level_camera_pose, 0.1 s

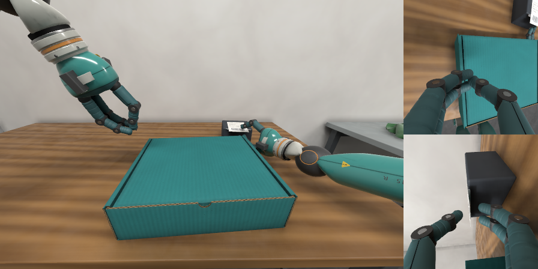R 161 201 475, -44 7 89, 2 100 -6, 25, tips 0 -22 146, 12 21 147, -12 21 147. L -164 106 293, 30 90 31, 95 -30 -4, 0, tips 0 4 144, 12 -4 146, -12 -5 146. Base. Head 0 24. Camera 1076, 0 40 91, 100 0 0
R540550369456507589502600494025t500500500i500500500m500500500 L459527323530590531595470496000t500500500i500500500m500500500 B500500500 E500500

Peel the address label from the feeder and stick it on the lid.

R540550370455506589502600494026t500499500 L459527323530590530595470496000t500499500i500501499m500500499
